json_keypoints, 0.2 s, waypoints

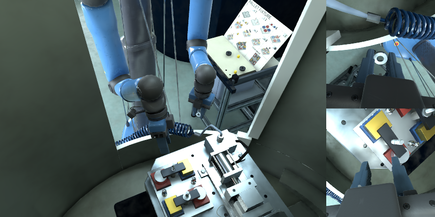R 506 -186 509, 37 3 -93, 78 -55 29, 39. L 369 55 382, 3 -2 -100, -84 -54 -1, 24. Base. Camera 895 -401 1252, -56 30 -78, 47 88 0
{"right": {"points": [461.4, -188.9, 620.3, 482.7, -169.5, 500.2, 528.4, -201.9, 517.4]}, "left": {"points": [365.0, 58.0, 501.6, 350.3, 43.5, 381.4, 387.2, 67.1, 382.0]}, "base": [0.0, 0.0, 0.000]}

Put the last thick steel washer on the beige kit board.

{"right": {"points": [512.9, -192.3, 633.4, 534.5, -171.6, 513.5, 577.4, -208.4, 529.2]}, "left": {"points": [359.6, 70.3, 493.3, 348.0, 60.6, 373.2, 374.8, 77.4, 373.4]}, "base": [0.1, 0.0, 0.000]}
